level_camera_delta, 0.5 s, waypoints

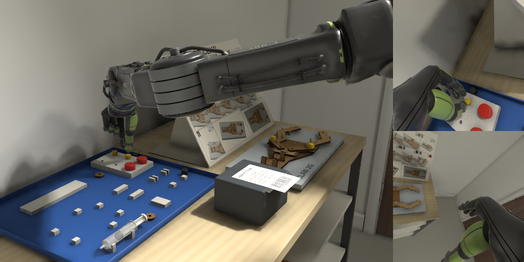R 532 88 1046, 0 100 0, -29 0 96, 96, tips 15 -12 123, 21 106 124, 4 106 125, -13 107 122, -28 104 102. L -171 395 1018, -2 100 5, 31 5 -95, 9, tips 15 -34 124, 24 -57 126, 6 -59 125, -10 -40 66, -21 -39 60. Base. Camera 450, 0 33 94, 100 0 0

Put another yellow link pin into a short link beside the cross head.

R500500500 L501524500500499500515t500507500i500491499m500493500r499500500l500500499 B500500500
